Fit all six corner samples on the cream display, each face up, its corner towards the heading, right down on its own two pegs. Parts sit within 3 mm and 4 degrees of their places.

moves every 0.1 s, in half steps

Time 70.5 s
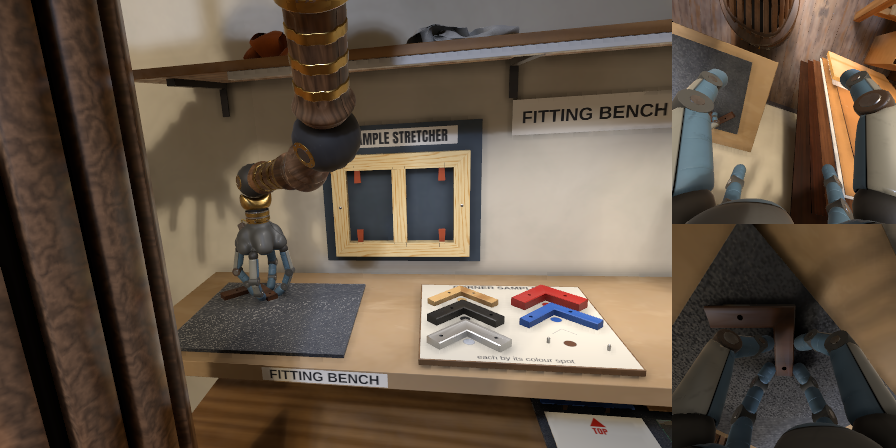C514 R451609517500600500598500482044t500468679i533500679m500532680r469499680e499511428 L371531477500600500441500420195t500610679i610500679m500390679r390500679e288481418

Rt500501500i499500500m500497499r502501499
R501498496500502500500t500503498i495499497m499493496r507501496
Rt500506497i490499495m499488495r511501495
Rt500508496i488499494m499486494r513501494
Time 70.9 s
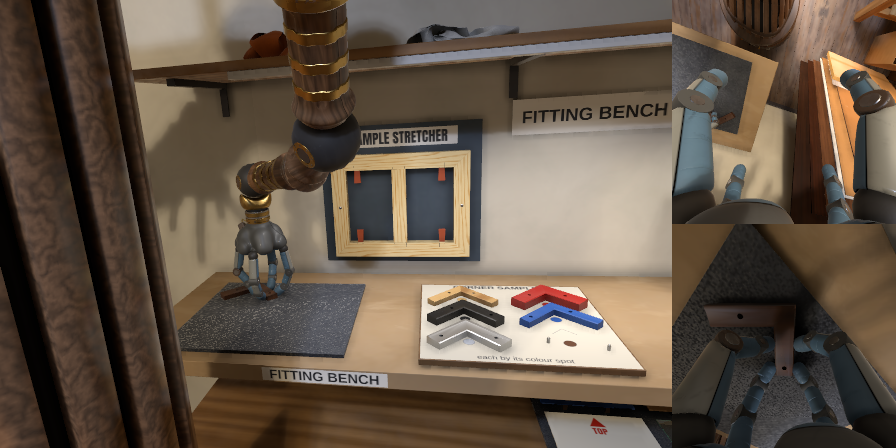C514 R451609516500600500598500481041t500469678i531501678m501530678r471498678e499511428 L371531477500600500441500420195t500610679i610500679m500390679r390500679e288481418

Rm498488495r511502495
Ri491498496r510504496
Ri491497497m497490496
Ri491496497r510505496
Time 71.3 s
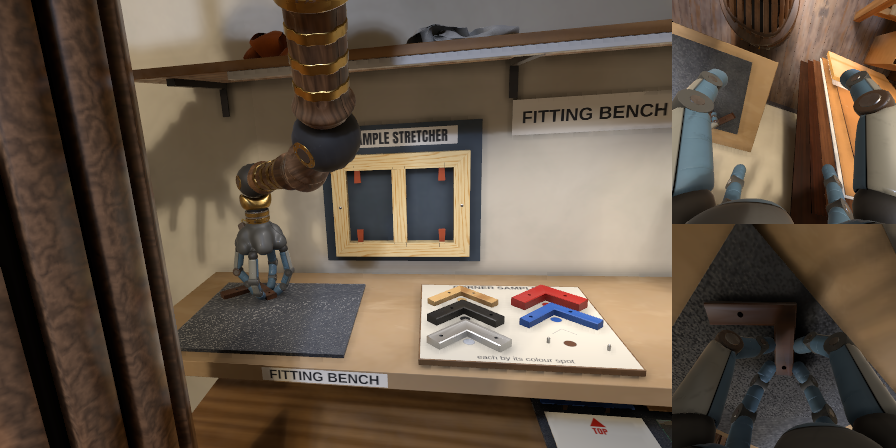C514 R451609516500600500598500481038t500470678i529502678m502529678r473497678e499511428 L371531477500600500441500420195t500610679i610500679m500390679r390500679e288481418

R502492498m496490496
R502482498
R505472495
R513466490i491495496r510506496
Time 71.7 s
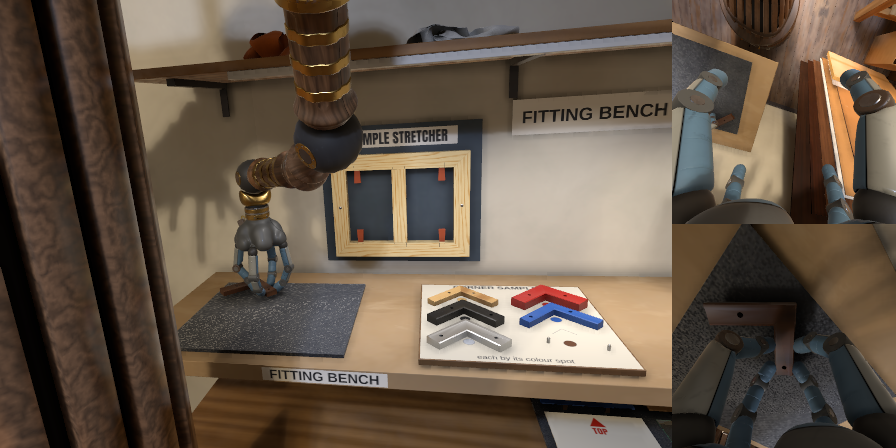C514 R451606516500600500598500481038t500470678i529502678m502529678r473498678e501511427 L371531477500600500441500420195t500610679i610500679m500390679r390500679e288481418

R532462482
R551462471e544520468
R574472460
R593480452i491494496m495490495
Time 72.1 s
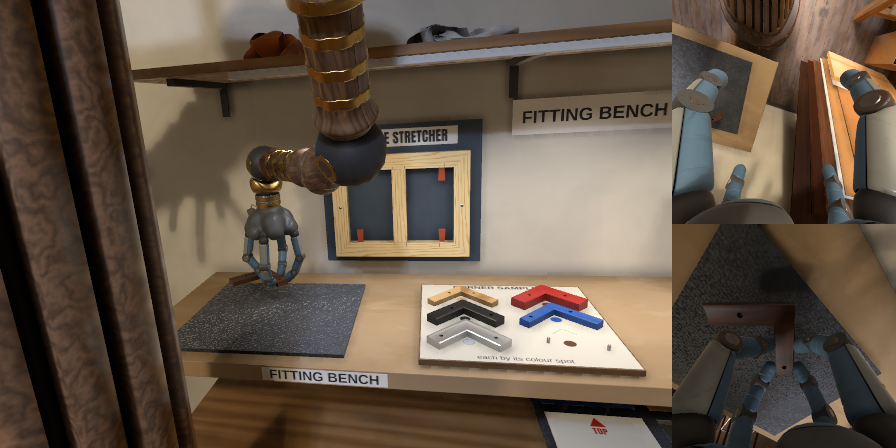C514 R462599511500600501598500481038t500470678i529502678m502529678r473498678e510517418 L371531477500600500441500420195t500610679i610500679m500390679r390500679e288481418

R602490445
R605498442e537534425
R607502442e529530426
R609500442i491493496m494490496r510507495e517526425
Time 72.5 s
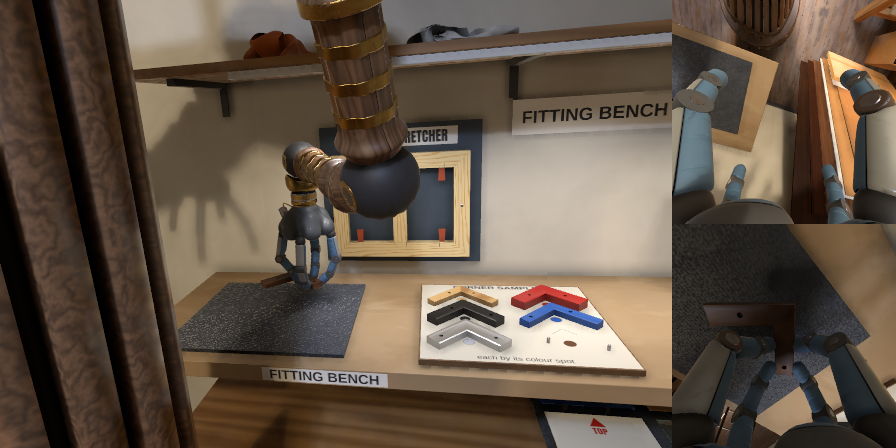C514 R484597499499600501598501481038t500470678i529501678m502529678r473498678e518526399 L371531477500600500441500420195t500610679i610500679m500390679r390500679e288481418

R609500442e507524429
R609502442e500522434
R607502442e494520438
R607500442e489516445
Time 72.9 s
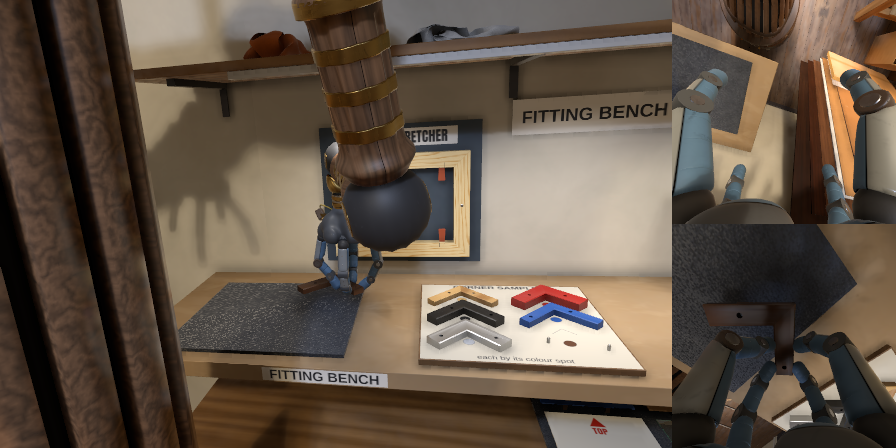C514 R508597487499600501598501481039t500470678i529501678m502529678r473498678e517531383 L371531477500600500441500420195t500610679i610500679m500390679r390500679e288481418

R610500444m493490496e486512453
R610502444e485508462
R609502442e486508468
R609500442e490506473
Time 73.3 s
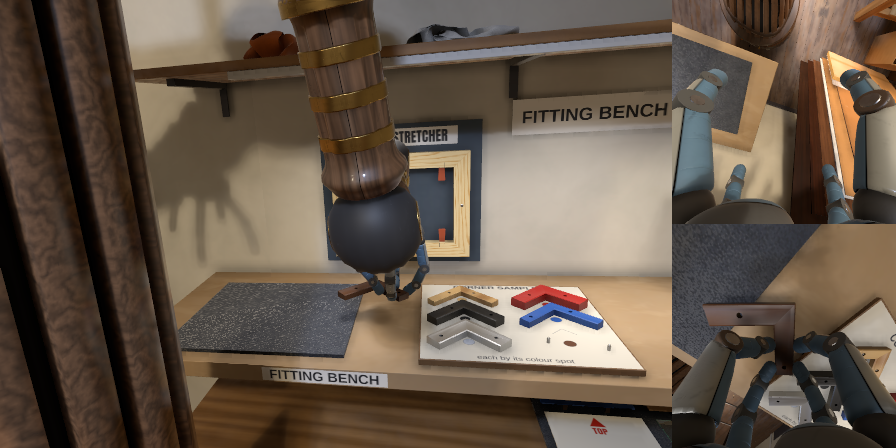C514 R532597476499600501598501481039t500470678i529501678m502529678r473498678e512534373 L371531477500600500441500420195t500610679i610500679m500390679r390500679e288481418

R607500442i491492496m492490495r510508495e497504480
R607502442
R609502442
R610500444
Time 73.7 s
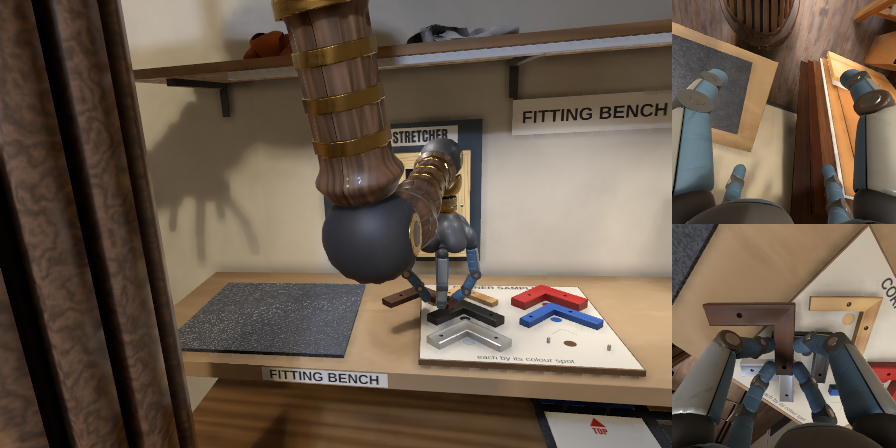C514 R555597463500600501598500481038t500470678i529501678m502529678r472498678e512535369 L371531477500600500441500420195t500610679i610500679m500390679r390500679e288481418

R608500444
R608500444
R608500444500500500500
R607504442e547490490
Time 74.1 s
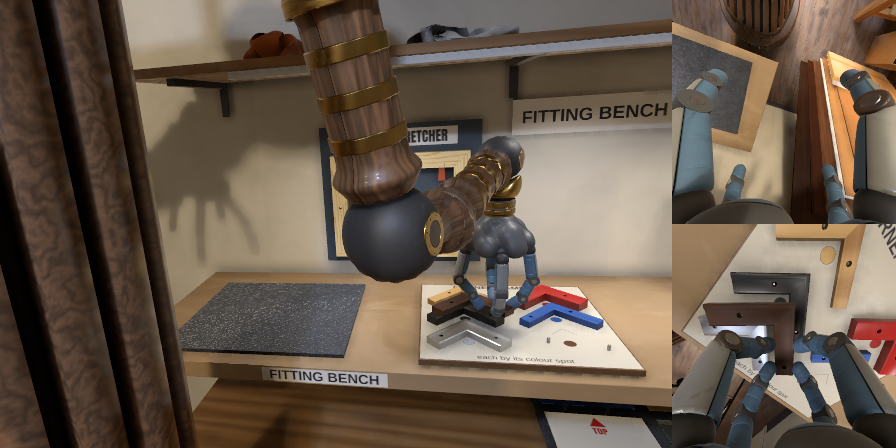C514 R579598452499600500598501482038t500470678i529501678m502529678r472498678e518534367 L371531477500600500441500420195t500610679i610500679m500390679r390500679e288481418

R607508442e553488489
R607510442e555486491
R602510447e554486493
R594512450e554484493
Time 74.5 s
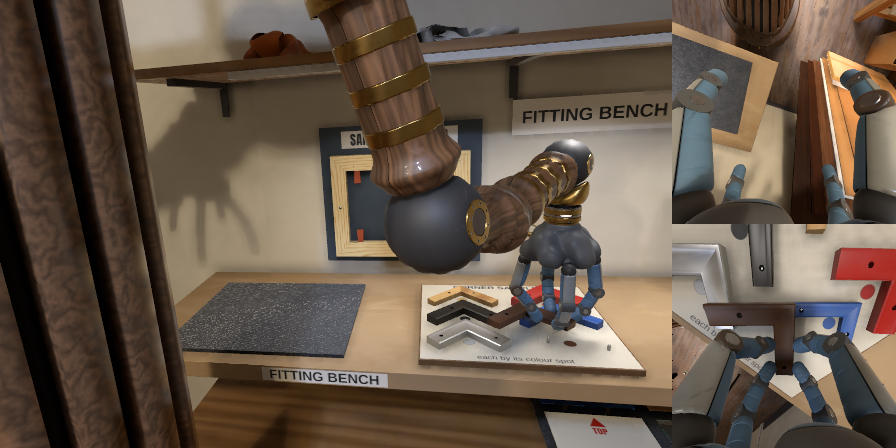C514 R602600440499600500598501482038t500470678i529501678m502529678r472498678e529531365 L371531477500600500441500420195t500610679i610500679m500390679r390500679e288481417

R576512460
R556510469
R532506482
R515504490
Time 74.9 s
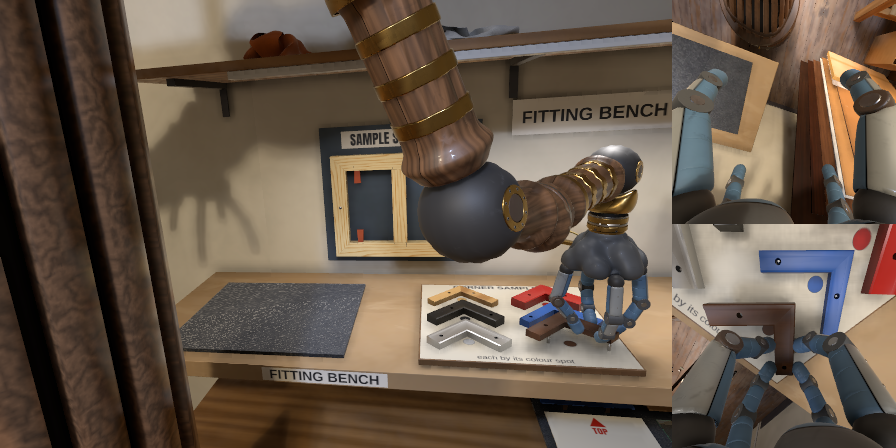C514 R615603433499600500598501481038t500470678i529501678m502529678r472498678e537528364 L371530477500600500441500420195t500610679i610500679m500390679r390500679e288481417

hold
hold
R500498498
hold
hold
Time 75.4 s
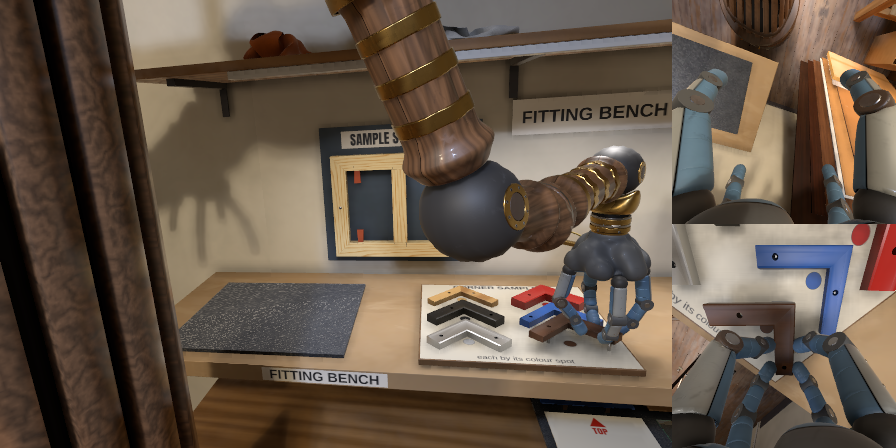C514 R616603433500600500598500481038t500470678i529501678m502529678r472498678e537528364 L371531477500600500441500420195t500610679i610500679m500390679r390500679e288481418

R499504496500502500500
R501508496500504498500
R499508496
R500508498500502500500
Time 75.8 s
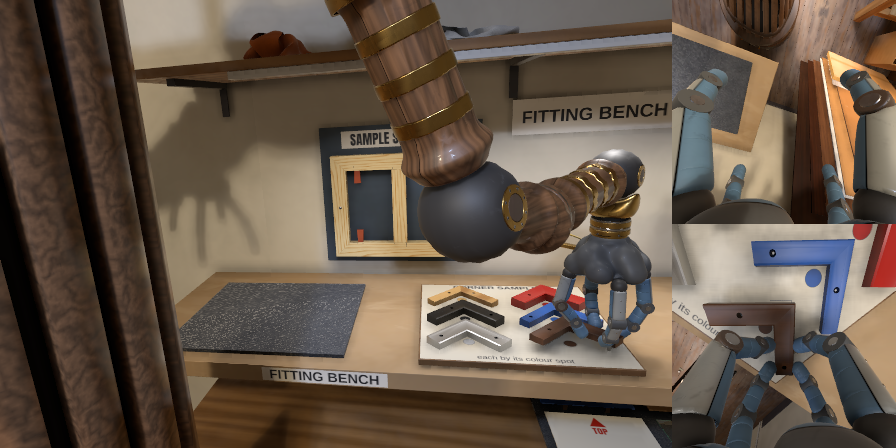C514 R616605432501600500598499480038t500470678i529501678m502529678r472498678e537529364 L371530477500600500441500420195t500610679i610500679m500390679r390500679e288481418

R500508498
R500508498
R500508498
R500508498
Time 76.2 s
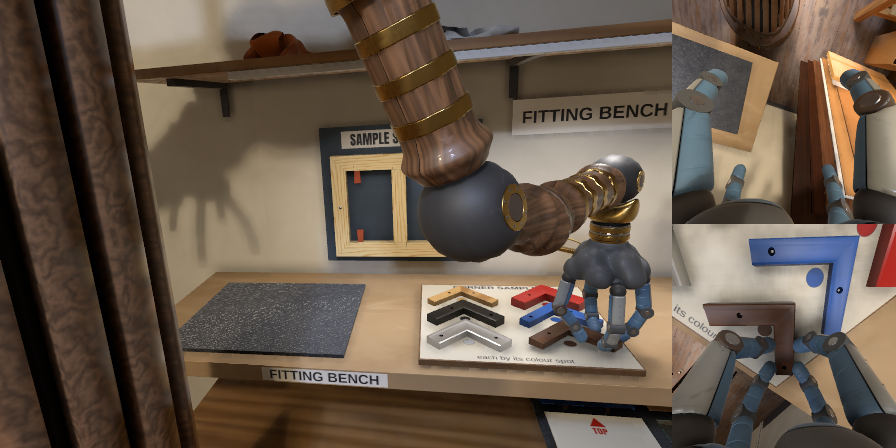C514 R616607432500600500598500479038t500470678i529501678m502529678r472498678e537528365 L371531477500600500441500420195t500610679i610500679m500390679r390500679e288481418

R500508498
R500508498
R500504498502500500500
hold
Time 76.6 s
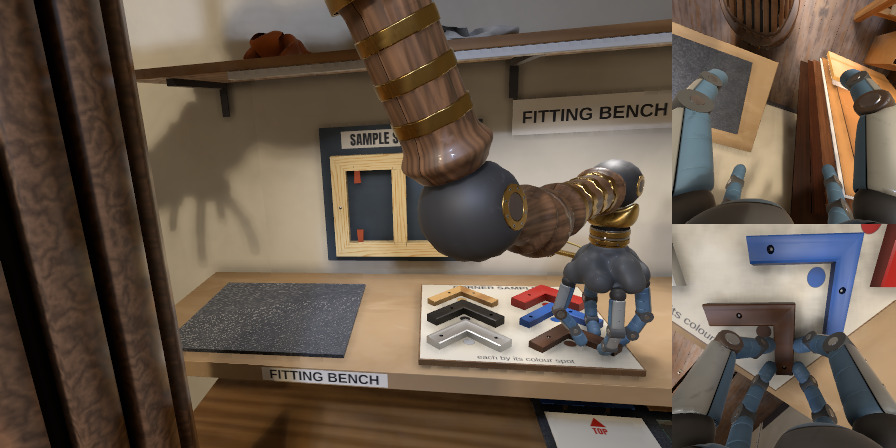C514 R616608432500600500598500479038t500470678i529501678m502529678r472498678e537528365 L371530477500600500441500420195t500610679i610500679m500390679r390500679e288481418

hold
Rt500504498i495496498m496495498r505504498
Rt500501500i499500500m500499500r501500500
R500498498t500499500i501500500m500501500r499500500
R500496498t500498500i502499500m500502500r498501500
R500494498t500498500i502499500m499502500r498501500
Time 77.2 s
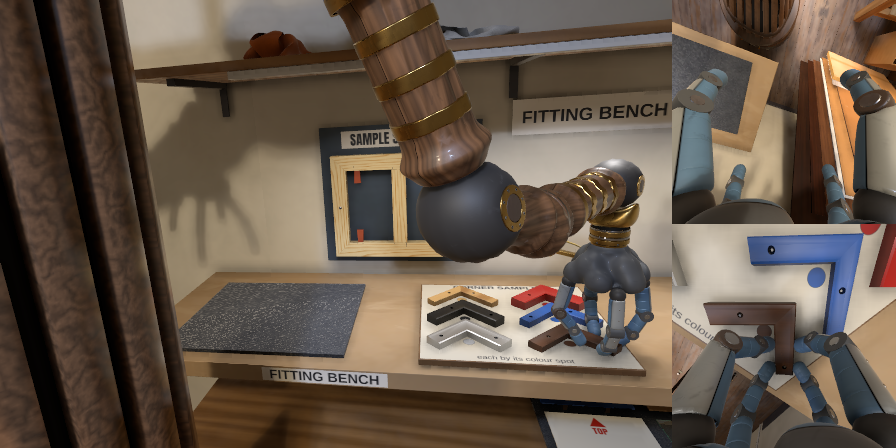C514 R616608432500600501598500479042t500469678i531502678m503530679r471497678e537529365 L371531477500600500441500420195t500610679i610500679m500390679r390500679e288481418

R502490498t500497500i503499500m499503500r497501500
R500478498t500490500i509499500m498511500r488502500
R500464498t500489500i511499500m498512500r486502500
R498454496t500492500r489501500
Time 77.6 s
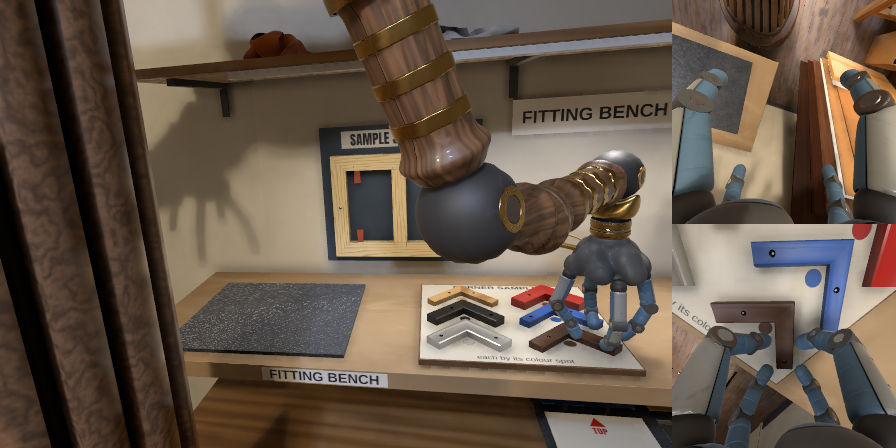C514 R616603432501600501598500479060t500459678i539501678m501539679r461499678e536529364 L371530477500600500441500420195t500610679i610500679m500390679r390500679e288481418

R496446497500500498500
R491442493503500496500
R487442490505500491500
R480442484506500487500
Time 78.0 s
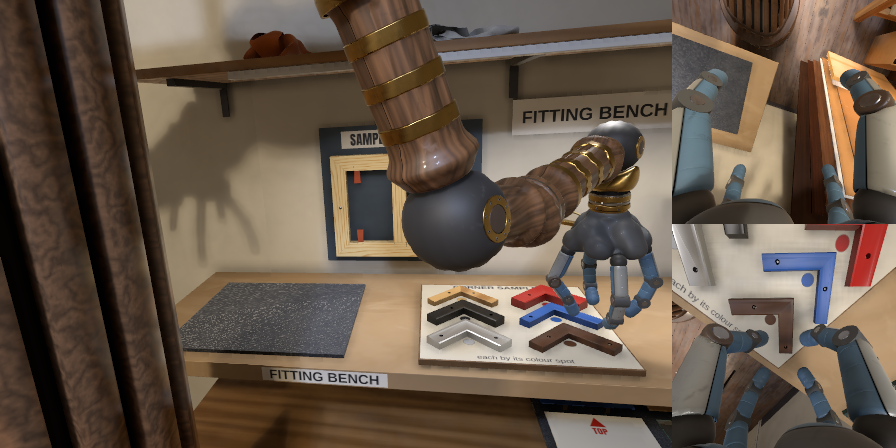C514 R615591431505600503598496479067t500456678i543501678m500544679r456499678e531531363 L371531477500600500441499420195t500610679i610500679m500390679r390500679e288481418

R471442481510500485500
R469444478512500482500
R469450478512500482500
R471464480510500483500
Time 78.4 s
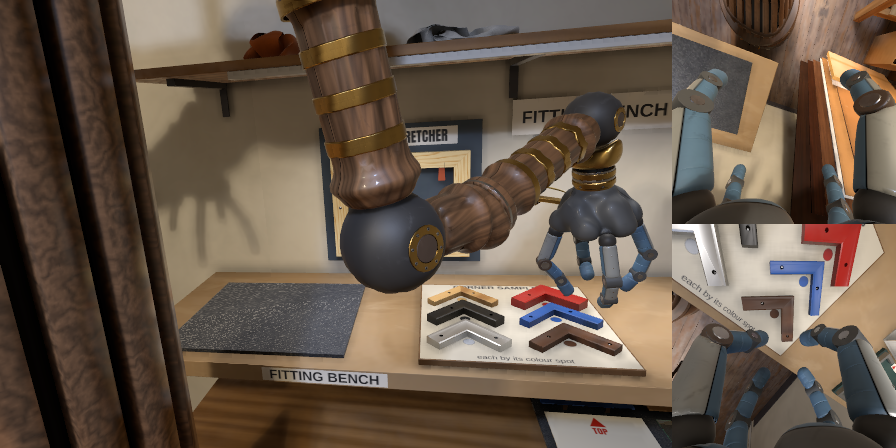C514 R609579428517598512597486478067t500456678i543500678m500544679r456499678e514535362 L371531477500600500441500420195t500610679i610500679m500390679r390500679e288481418

R473478481510500483500
R478490485508500485500
R484498486505500489500
R491500491503500494500
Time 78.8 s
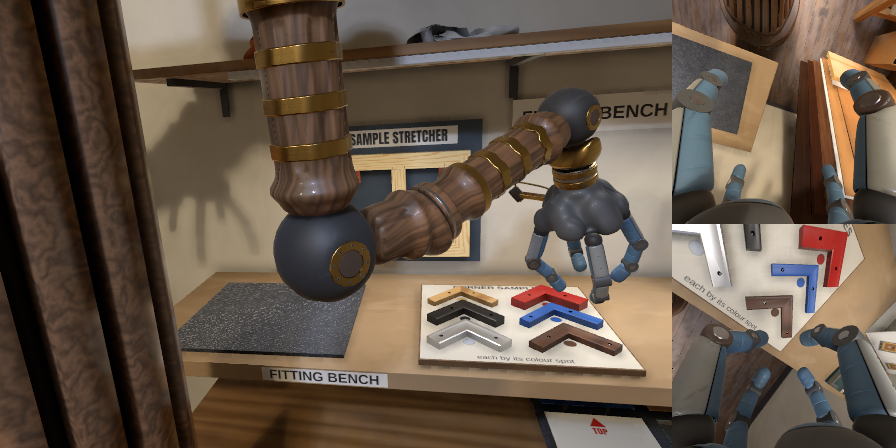C514 R604575425528594518595477477067t500456678i543500678m500544679r456499678e497536363 L371531477500600500441500420195t500610679i610500679m500390679r390500679e288481418

R497502494
R499502496
hold
hold
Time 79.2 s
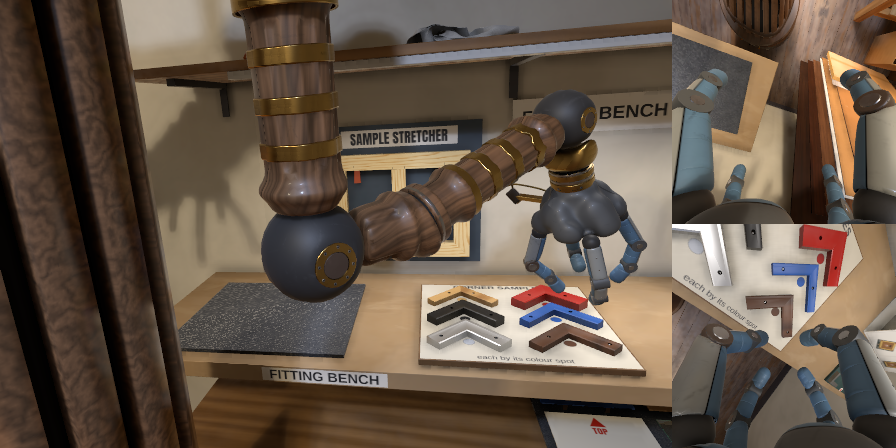C514 R603575424529594518594475477067t500456678i543500678m500544679r456499678e495536363 L371531477500600500441500420195t500610679i610500679m500390679r390500679e288481418

hold
hold
hold
hold
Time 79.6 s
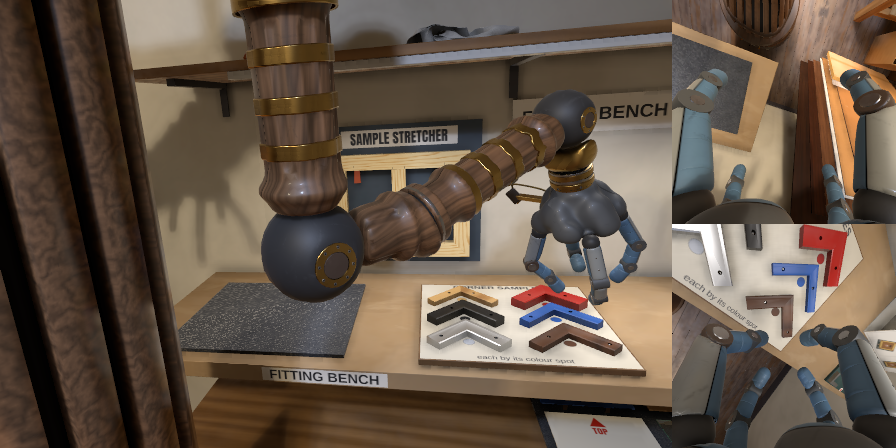C514 R603575424529594518594475477067t500456678i543500678m500544679r456499678e495536363 L371531477500600500441500420195t500610679i610500679m500390679r390500679e288481418

hold
hold
hold
hold
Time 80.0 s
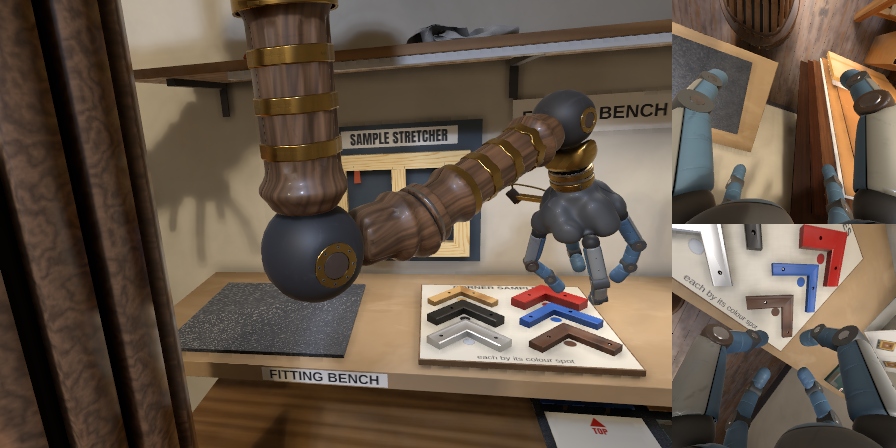C514 R603575424529594518594476477067t500456678i543500678m500544679r456499678e495536363 L371531477500600500441500420195t500610679i610500679m500390679r390500679e288481418

done
